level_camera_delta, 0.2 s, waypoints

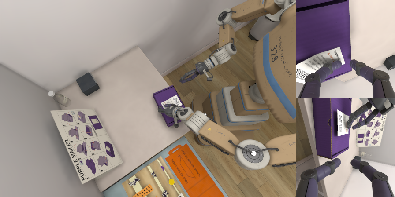R 137 840 403, -83 42 -37, -38 -91 -17, 19, tips 0 -18 146, 0 18 146. L 23 886 265, -43 78 45, -89 -31 -33, 16, tips 0 16 146, 0 -16 147. Base. Camera 971, -7 94 34, 100 7 0

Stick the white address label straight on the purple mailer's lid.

R499501500500500500501t500500500i500499500 L505492501499500500507t500500500i500493503 B500500500
